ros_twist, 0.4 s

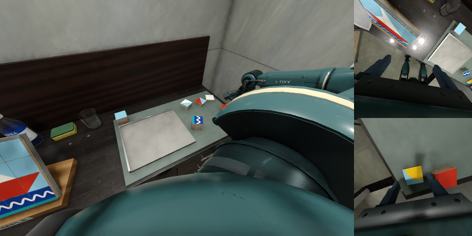R 188 -587 59, -1 -1 -100, 90 -43 0, 72. L 462 122 375, 0 0 -100, 1 -100 0, 110. Base. Head -45 46. Camera 87 -57 501, 49 -49 -72, -70 -71 0

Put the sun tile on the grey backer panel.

right_twist: {linear: {x: -0.001, y: -0.001, z: -0.008}, angular: {x: 0.00, y: 0.00, z: 0.00}}
right_gripper: {position: 0.072}
left_twist: {linear: {x: 0.000, y: 0.000, z: 0.000}, angular: {x: 0.00, y: 0.00, z: 0.00}}
left_gripper: {position: 0.110}
cmd_vel: {linear: {x: 0.000, y: 0.000}, angular: {z: 0.000}}
head: {pan: 0.00, tilt: 0.00}
